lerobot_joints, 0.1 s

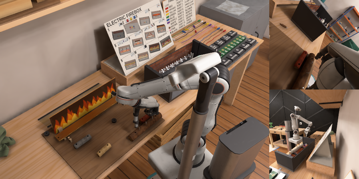R joints -43 -12 132 -61 105 93, 325 100 102, -14 -3 -99, 21 -98 0, 86, tips 21 -7 176, 21 139 178, 8 62 105, -14 57 93, -31 55 84. Torso joints 411. Base. Camera -438 666 1199, 61 -40 -68, -54 -84 0
{"j1.pos": -42.8, "j2.pos": -11.8, "j3.pos": 131.7, "j4.pos": -60.7, "j5.pos": 105.5, "j6.pos": 92.7, "grip.pos": 63, "thumb_x.pos": 21.3, "thumb_y.pos": -6.7, "thumb_z.pos": 176.2, "index_x.pos": 21.4, "index_y.pos": 139.5, "index_z.pos": 178.3, "middle_x.pos": 8.4, "middle_y.pos": 61.9, "middle_z.pos": 105.4, "ring_x.pos": -14.2, "ring_y.pos": 57.0, "ring_z.pos": 93.4, "little_x.pos": -30.6, "little_y.pos": 55.4, "little_z.pos": 84.1, "t1.pos": 410.6, "forward.pos": 0.0, "left.pos": 0.0, "turn_left.pos": 0.0}

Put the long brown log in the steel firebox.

{"j1.pos": -42.8, "j2.pos": -11.4, "j3.pos": 132.3, "j4.pos": -60.2, "j5.pos": 104.2, "j6.pos": 93.7, "grip.pos": 63, "thumb_x.pos": 21.3, "thumb_y.pos": -6.6, "thumb_z.pos": 176.2, "index_x.pos": 21.4, "index_y.pos": 139.5, "index_z.pos": 178.3, "middle_x.pos": 8.4, "middle_y.pos": 61.9, "middle_z.pos": 105.3, "ring_x.pos": -14.3, "ring_y.pos": 56.9, "ring_z.pos": 93.5, "little_x.pos": -29.9, "little_y.pos": 55.5, "little_z.pos": 84.0, "t1.pos": 410.5, "forward.pos": 0.0, "left.pos": 0.0, "turn_left.pos": 0.0}
